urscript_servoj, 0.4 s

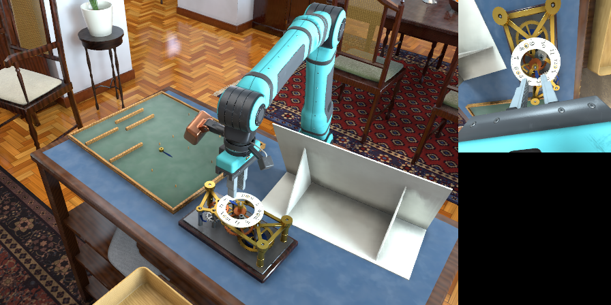R joints -6 14 81 0 85 98, 798 81 155, 0 0 -100, 100 -3 0, 26. Base. Camera 1415 455 820, -66 -43 -61, -56 83 3
servoj([-0.1094, 0.2432, 1.4157, -0.0009, 1.4773, 1.7134])
rq_move(195)
set_base([0.000, 0.000, 0.0000])

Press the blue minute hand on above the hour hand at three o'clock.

servoj([0.0118, 0.1801, 1.5077, 0.0008, 1.4518, 1.2400])
set_base([0.000, 0.000, 0.0004])
